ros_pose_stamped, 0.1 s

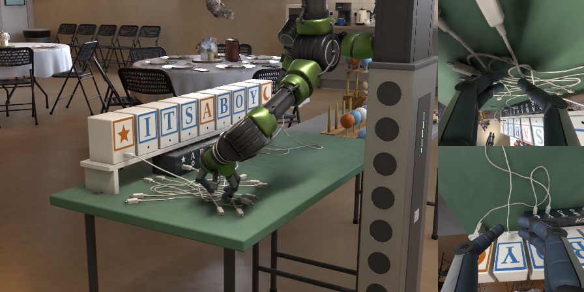R 381 -299 992, 26 1 -97, 0 100 1, 22, tips 0 -20 146, 12 19 146, -12 19 147. L 246 357 834, 29 -50 -81, 92 37 11, 22, tips 0 20 146, 12 -19 147, -12 -19 146. Base. Camera -579 1659 1328, 52 -82 -24, -85 -53 -1
right_pose: {position: {x: 0.3806, y: -0.2987, z: 0.9923}, orientation: {x: -0.001, y: 0.992, z: 0.003, w: 0.130}}
right_gripper: {position: 0.0218}
right_thumb: {thumb_x: 0.0000, thumb_y: -0.0201, thumb_z: 0.1455}
right_index: {index_x: 0.0115, index_y: 0.0186, index_z: 0.1463}
right_middle: {middle_x: -0.0115, middle_y: 0.0190, middle_z: 0.1466}
left_pose: {position: {x: 0.2455, y: 0.3567, z: 0.8341}, orientation: {x: 0.547, y: 0.779, z: -0.128, w: 0.279}}
left_gripper: {position: 0.0218}
left_thumb: {thumb_x: 0.0000, thumb_y: 0.0201, thumb_z: 0.1458}
left_index: {index_x: 0.0115, index_y: -0.0187, index_z: 0.1466}
left_middle: {middle_x: -0.0115, middle_y: -0.0188, middle_z: 0.1463}
base: {forward: 0.0000, left: 0.0000, turn_left: 0.000}

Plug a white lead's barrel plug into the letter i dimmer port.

right_pose: {position: {x: 0.3806, y: -0.2986, z: 0.9923}, orientation: {x: -0.001, y: 0.992, z: 0.003, w: 0.130}}
right_gripper: {position: 0.0215}
right_thumb: {thumb_x: 0.0000, thumb_y: -0.0204, thumb_z: 0.1458}
right_index: {index_x: 0.0115, index_y: 0.0190, index_z: 0.1463}
left_pose: {position: {x: 0.2417, y: 0.3571, z: 0.8228}, orientation: {x: 0.547, y: 0.780, z: -0.127, w: 0.275}}
left_gripper: {position: 0.0216}
left_index: {index_x: 0.0115, index_y: -0.0184, index_z: 0.1465}
left_middle: {middle_x: -0.0115, middle_y: -0.0195, middle_z: 0.1472}
base: {forward: 0.0001, left: 0.0000, turn_left: 0.000}
